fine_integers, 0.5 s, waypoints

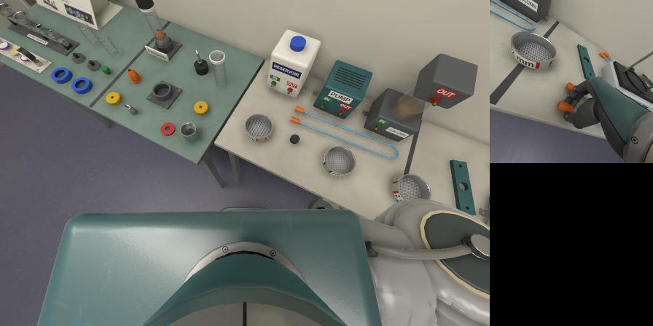R 31 -632 17, 10 8 -99, 79 -62 3, 14, tips 14 31 125, 25 59 126, 7 61 125, -10 40 62, -21 39 56. Base. Camera 100 -7 640, 31 0 -95, -2 -100 0
3129,-63191,1727,-27974,-13630,-1932,1362,1433,3143,12460,2496,5945,12589,680,6065,12484,-956,4012,6198,-2075,3931,5575,0,0,0

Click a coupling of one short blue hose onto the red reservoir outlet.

3236,-63216,1763,-27974,-13632,-1935,35,1831,5141,11759,2206,4809,12188,586,5258,12176,-950,4060,5771,-2080,4038,5166,2,5,2
